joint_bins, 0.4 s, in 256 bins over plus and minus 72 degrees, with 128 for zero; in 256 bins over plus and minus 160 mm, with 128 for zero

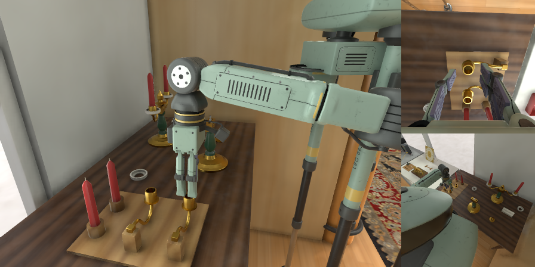R joints -92 99 77 115 -101 -98 -11, 587 248 125, 1 4 -100, 23 97 4, 52. Torso joints 613. Base. Camera 567 716 440, -1 -92 -38, -100 1 0

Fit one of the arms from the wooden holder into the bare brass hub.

128 127 129 128 129 128 128 110 128 128 128 128
